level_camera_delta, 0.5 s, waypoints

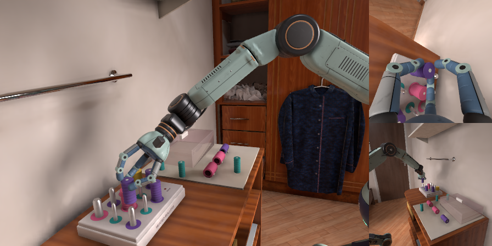R -171 306 587, -64 59 -49, -76 -37 54, 28, tips 0 -24 146, 16 9 144, -21 13 146. Base. Camera 486, -2 27 96, 100 7 0

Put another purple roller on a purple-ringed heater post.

R500530500500500500485t500505498i500500500m505494498 B500500500
